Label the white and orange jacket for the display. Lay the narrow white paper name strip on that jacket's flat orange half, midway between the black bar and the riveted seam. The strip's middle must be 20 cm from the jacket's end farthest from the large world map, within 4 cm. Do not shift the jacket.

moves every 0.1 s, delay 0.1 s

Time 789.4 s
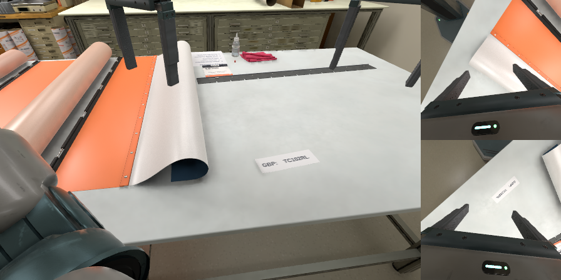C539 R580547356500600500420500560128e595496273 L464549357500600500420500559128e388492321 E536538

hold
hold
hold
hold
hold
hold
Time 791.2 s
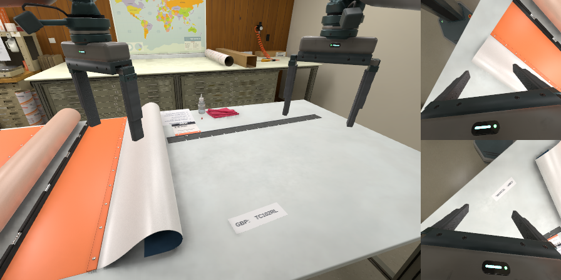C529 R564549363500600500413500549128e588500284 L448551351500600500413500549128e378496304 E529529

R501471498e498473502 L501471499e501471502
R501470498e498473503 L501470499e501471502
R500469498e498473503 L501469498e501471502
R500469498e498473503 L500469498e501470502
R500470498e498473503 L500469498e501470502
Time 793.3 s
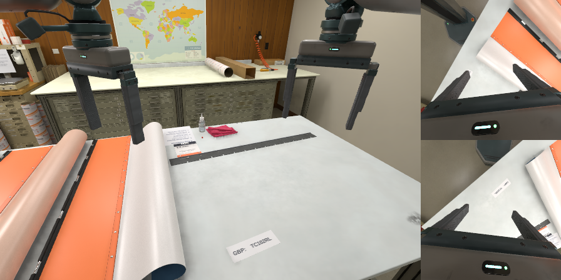C529 R564551363500600500413500549128e589500283 L449552351500600500413500549128e377495305 E529529

L507506500501501495500
L516518502502502488493
L524530504504503482500
L529537505504504477495
L532540506505505475500
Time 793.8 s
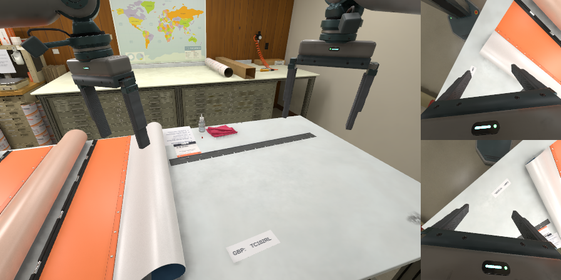C529 R564551364500600500413500549128e589500283 L453558352512599502414509551114e374501306 E529529

L535542506506506474495
L537543506507507475500
L539545506507507475493
L540548507508508476500
L542552507509509476493
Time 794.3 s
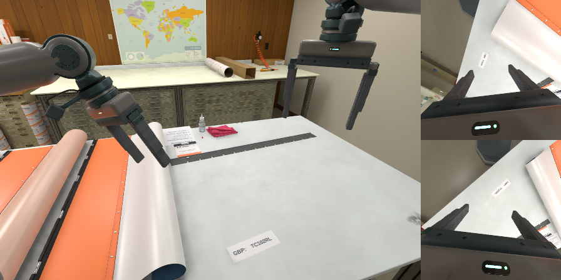C529 R564551363500600500413500549128e589500283 L466576355544589507426532559102e363530314 E529529

L544556508510510479500e502617520
L545559508511510482493e509595514
L543557507511509488500e513570511
L540553505510509493500e517559513
L537548504509508497493e526561518
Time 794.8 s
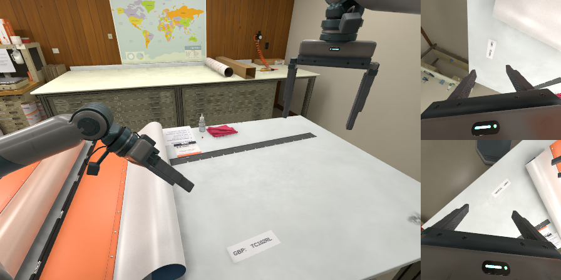C529 R564551363500600500413500549128e589500283 L483598359566574510444540572088e363570321 E529529

L536548505507508503500e539567526
L537549505506508508495e552567533
L538549505505509514500e564561540
L538548504505509519495
L536544503503508523500
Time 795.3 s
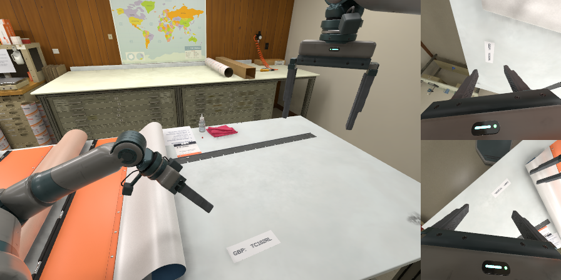C529 R564551363500600500413500549128e589500283 L497618361562578509451530582071e378595330 E529529

L534540502502508525500
L533536501501507526500
L532533500500508527500
L533532500500507527500e581496538
L535532500499508527500e579485536
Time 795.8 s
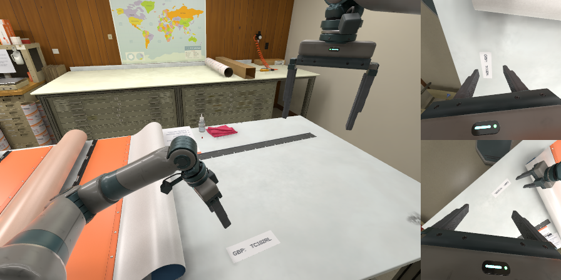C529 R563551363500600500413500549128e589500283 L510634362534594504453513587071e408606347 E529529

L540534500499508525500e578474534
L547537501499508523500e580470530
L550539502499507518500e576477521
L551541503500505512500e569491510
L546539502500503506500
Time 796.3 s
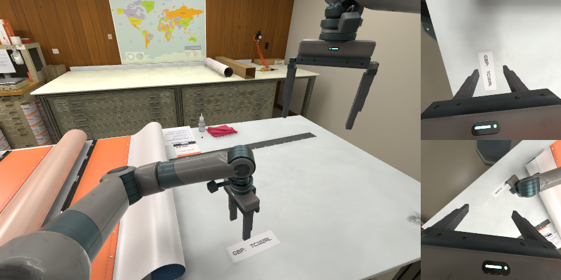C529 R563551363500600500413500549128e588499283 L526648363503600500460501592071e438598359 E529529

L538536501
L526527499
L515517499
hold
hold
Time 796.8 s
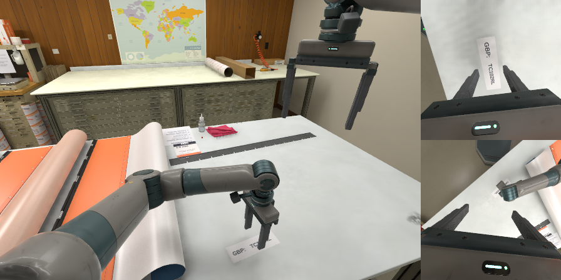C529 R563551363500600500413500549128e588499283 L538660364499600500462500593071e454601359 E529529

hold
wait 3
L500498498
L500498497
hold
L501498497
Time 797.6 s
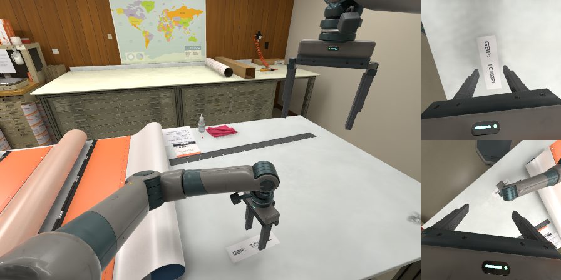C529 R563551363500600500413500549128e588499283 L539660364500600500462500592071e454601359 E529529

hold
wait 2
L500500499
L500508498
L500518498
L500526497
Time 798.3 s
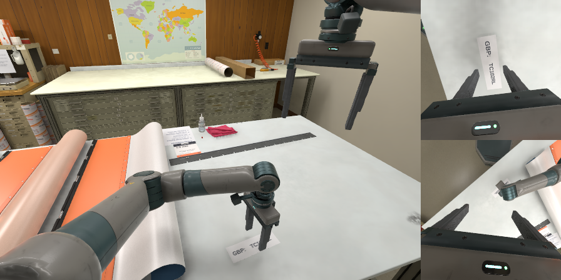C529 R563551363500600500413500549128e588499283 L539661363500600500462500592071e454602359 E529529

L500529498
L500525498
L500521498
L500512498
hold
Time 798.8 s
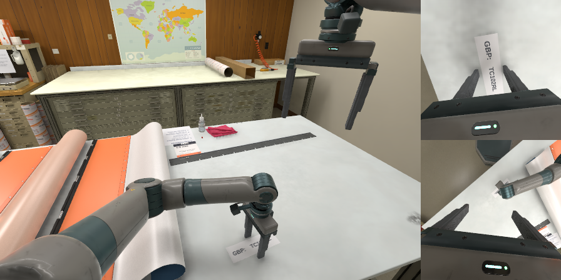C529 R563551363500600500413500549128e588499283 L539671363500600500462500592071e454606357 E529529

L500507499
hold
hold
hold
L500504499
L500502499500500500497
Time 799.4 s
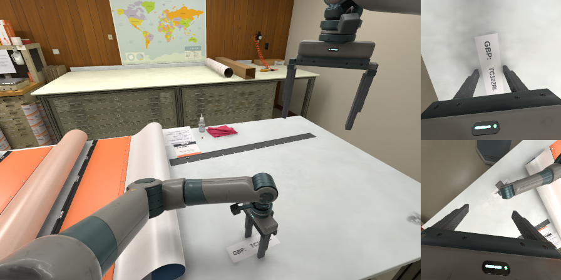C529 R563551364500600500413500549128e589500284 L539671364500600500462500593071e455607357 E529529

L500501499
L500501499500500500497
hold
L500501499500500500497
hold
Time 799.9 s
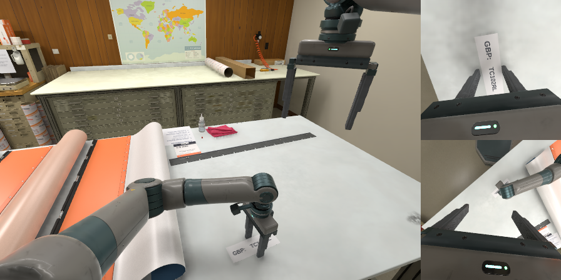C529 R563551363500600500413500549128e588500283 L539671363500600500462500593065e454606357 E529529

L500501499500500500497
hold
L500501499500500500497
hold
L500501498500500500497
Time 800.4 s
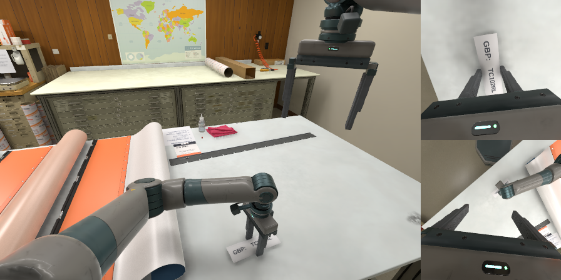C529 R563551363500600500413500549128e588499283 L539671363500600500462500592055e454607357 E529529

hold
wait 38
L500500498
L500495498
L500487498
L500476499
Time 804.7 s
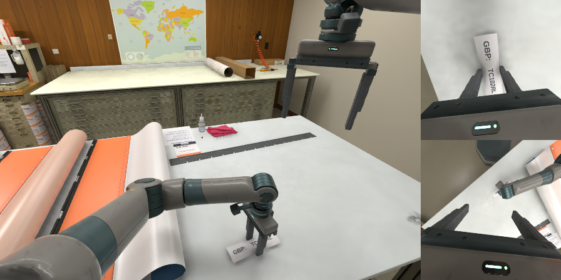C529 R563551363500600500413500549128e588499283 L539671363500600500462500593052e454606357 E529529

L500466499
L500461499
L500462499
L500472499
hold
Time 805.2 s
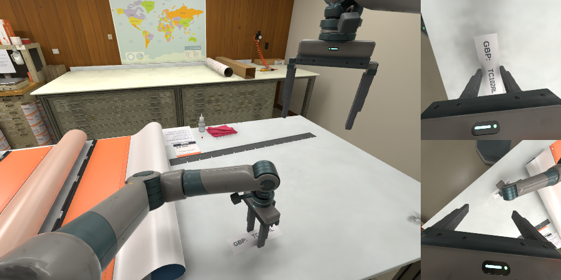C529 R563551363500600500413500549128e588499283 L539658363500600500462500592052e454602359 E529529

L500493498
hold
L501498498
hold
hold
hold
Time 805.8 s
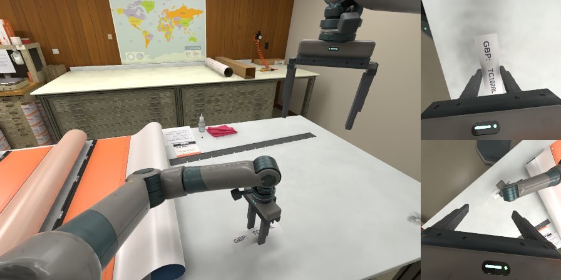C529 R563551363500600500413500549128e588499283 L539656363500600500462500592052e455600359 E529529

L491491499500498500500
L480482499501495500500e482488505
L467472499501492500500e468473510
L456467499500490500500e458469510
L446465498500487500500
L439465498499484500500e442472502
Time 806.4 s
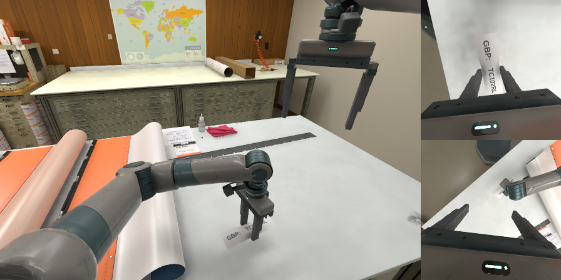C529 R563551363500600500413500549128e588499283 L531649363500600501456499590052e447594362 E529529

L433468498499482500500e436469498
L430472498499480501500e432470494
L426479498499478501500
L425484498499477501500
L424490498499476501500
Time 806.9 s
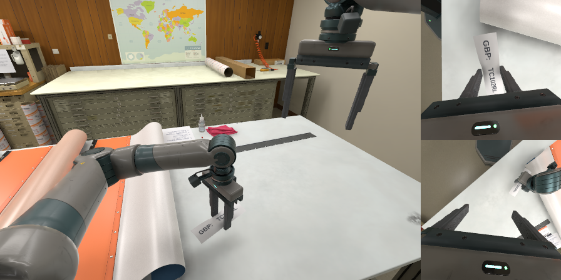C529 R563551363500600500413500549128e589499283 L506637363501600501436500577052e422583361 E529529

L423494498499475501500
L423498498500475501500
L423499498500474501500
L423500497500474501500
L424500498500474500500
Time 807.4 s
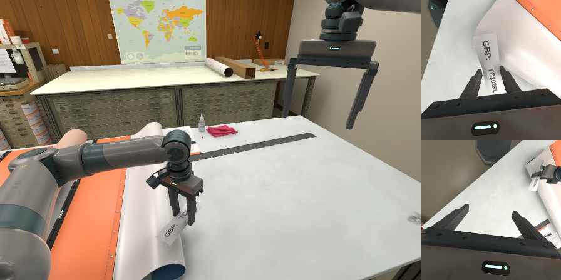C529 R563550363500600500413500549128e589499283 L476635363500600500414500552052e393577349 E529529

L424501498500474500500
L424500498500474500500
L424500498500475501500
L423500498500476501500
L423501498500477501500
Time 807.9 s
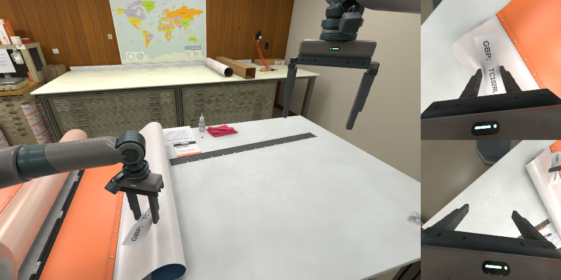C529 R564550363500600500413500549128e589500283 L447636363500600500402500519052e369567329 E529529

L423501498500478500500
L424503498500479500500
L424505499500480500500
L425511499500482501500
L428518498500484501500
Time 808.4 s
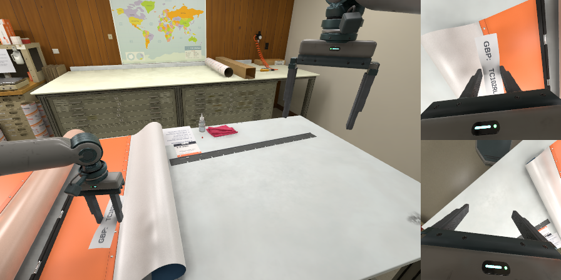C529 R564550363500600500413500549128e589500283 L417637363500600500401500490052e355553308 E529529

L435530498501488501500e492486476
L444541499501492500500e495494486
L457551499e499504499
L469555498
L481552498
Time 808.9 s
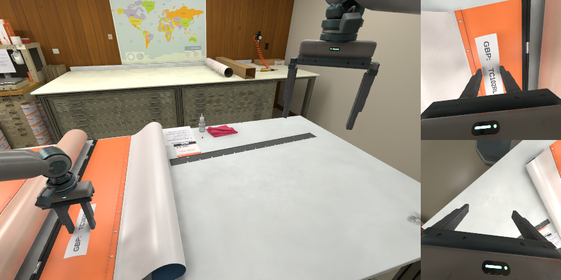C529 R564551364500600500413500549128e589500283 L393650364501600500403500474052e351547298 E529529

L489546498
L494536498
L497526498
L499515499
L500507498
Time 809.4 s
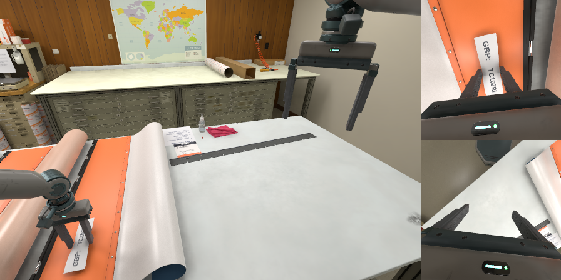C529 R564551363500600500413500549128e590500283 L387668363500600500404500473052e353551303 E529529

L500502499
hold
hold
hold
L500499499500500501512
hold
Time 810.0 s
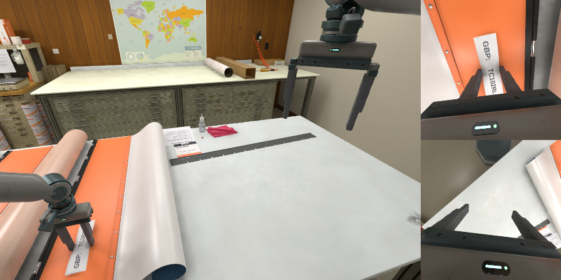C529 R564551363500600500413500549128e590500283 L387670363500600500404500474052e353552304 E529529

hold
hold
L501495498500499500512
L501489498
L501479498500500500505
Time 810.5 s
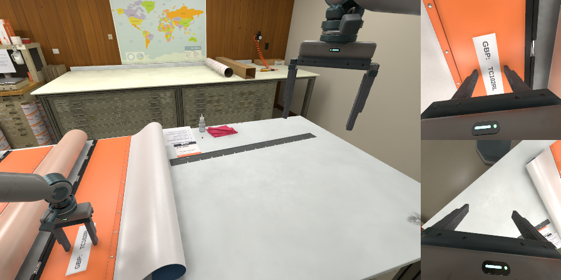C529 R564551363500600500413500549128e590500283 L387670363499600500404499473076e353552304 E529529

L501468497
L501456496500500500508
L502445495
L502438493500500499508e493484475
L502435492e493484473
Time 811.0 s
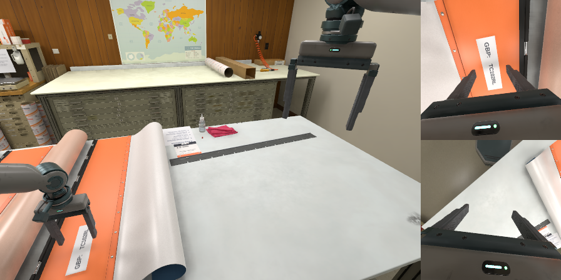C529 R564551363500600500413500549128e590500283 L388658363499600500404499473089e352547298 E529529

L502438491e494486475
L502445491500500500500e496488480
L502458492e498494488
L502474495e499497494
L501487497499500500503
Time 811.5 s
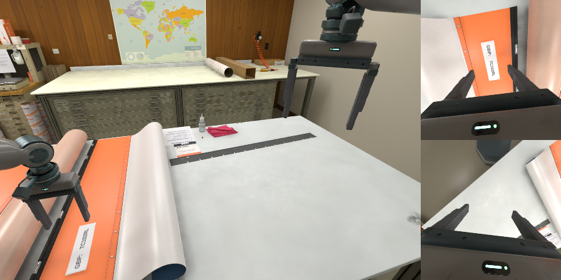C529 R564551364500600500413500549128e589500283 L388635360500600501404500473097e349541289 E529529

hold
hold
hold
hold
hold
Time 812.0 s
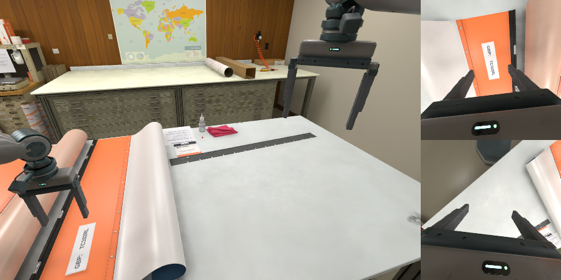C529 R564551364500600500413500549128e589500283 L388632360500600500404500473100e349540288 E529529

L501499498
hold
hold
hold
hold
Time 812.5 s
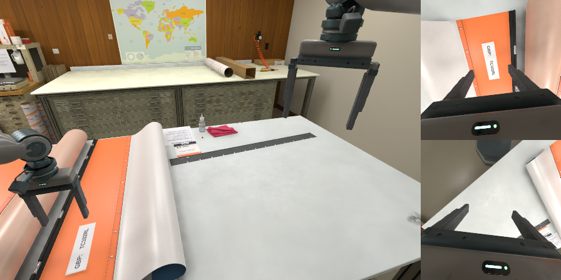C529 R564551364500600500413500549128e589500283 L388632360500600500404500473100e349540288 E529529

hold
hold
hold
hold
hold
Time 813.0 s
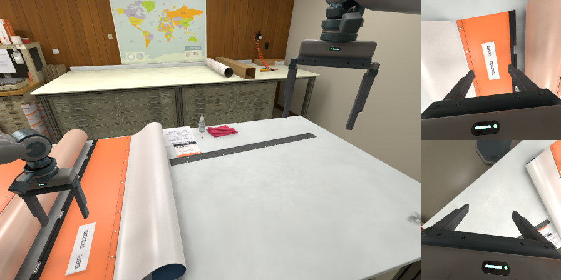C529 R564551364500600500413500549128e589500283 L388632360500600500404500473100e349540288 E529529

done
